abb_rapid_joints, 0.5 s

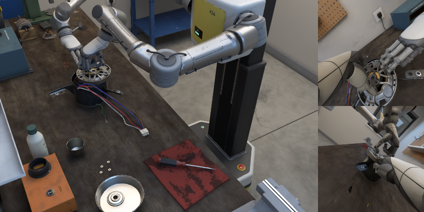R joints 72 68 -74 87 148 -58 -80, 632 -238 945, 2 32 -95, -5 95 32, 39, tips 30 104 101, 29 154 106, 4 165 111, -18 157 104. L joints 83 22 -56 89 -134 98 -106, 621 -95 1013, 1 0 -100, -100 -3 -1, 14, tips 16 -30 122, 18 -72 123, 7 -47 80, -11 -44 72. Torso joints 691. Camera 959 1056 1810, -37 -66 -65, -87 49 0
T_ROB_R: MoveAbsJ [71.9,68.4,-74.1,87.3,147.7,-58.2,-80.5], vmax, fine, tool0;
T_ROB_R: g_MoveTo 38.8;
T_ROB_R: Set_thumb [30.4,104.1,101.0];
T_ROB_R: Set_index [28.6,153.6,106.2];
T_ROB_R: Set_middle [3.8,164.7,110.5];
T_ROB_R: Set_ring [-18.5,157.5,104.1];
T_ROB_L: MoveAbsJ [82.8,21.6,-56.4,88.6,-134.0,97.7,-105.6], vmax, fine, tool0;
T_ROB_L: g_MoveTo 14.0;
T_ROB_L: Set_thumb [16.2,-29.5,122.1];
T_ROB_L: Set_index [17.9,-72.3,123.3];
T_ROB_L: Set_middle [6.8,-47.0,80.3];
T_ROB_L: Set_ring [-10.7,-43.5,71.6];
Set_torso [691.1];

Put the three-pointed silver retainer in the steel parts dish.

T_ROB_R: MoveAbsJ [73.9,67.3,-78.0,87.9,143.0,-57.4,-76.3], vmax, fine, tool0;
T_ROB_R: g_MoveTo 24.3;
T_ROB_R: Set_thumb [30.2,104.1,101.1];
T_ROB_R: Set_index [30.6,147.6,112.2];
T_ROB_R: Set_middle [10.8,150.9,123.6];
T_ROB_R: Set_ring [-24.4,130.2,125.3];
T_ROB_L: MoveAbsJ [82.4,21.4,-56.9,88.0,-134.4,97.0,-105.8], vmax, fine, tool0;
T_ROB_L: g_MoveTo 14.1;
T_ROB_L: Set_thumb [15.9,-29.6,122.1];
T_ROB_L: Set_index [17.8,-72.4,123.3];
T_ROB_L: Set_middle [6.7,-47.6,80.2];
T_ROB_L: Set_ring [-10.7,-44.0,71.4];
Set_torso [689.8];
